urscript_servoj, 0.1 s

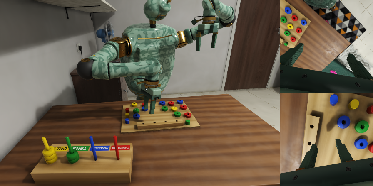R joints 90 53 -87 124 -143 118 121, 417 -240 76, 1 -14 -99, -100 1 -1, 46. L joints 131 43 -84 118 -105 128 -147, 382 167 326, 0 0 -100, 0 100 0, 110. Torso joints 218. Camera 996 -588 477, -81 42 -42, 48 87 -5
servoj([1.5782, 0.9243, -1.5233, 2.1577, -2.4919, 2.0529, 2.1187]) # right
rq_move(148) # right
servoj([2.2899, 0.7564, -1.4683, 2.0543, -1.8363, 2.2321, -2.5606]) # left
rq_move(0) # left
set_torso([0.218])

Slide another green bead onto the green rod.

servoj([1.5488, 0.7484, -1.5431, 2.1748, -2.5298, 2.0831, 2.2937]) # right
servoj([2.2912, 0.7574, -1.4673, 2.0541, -1.8355, 2.2327, -2.5614]) # left
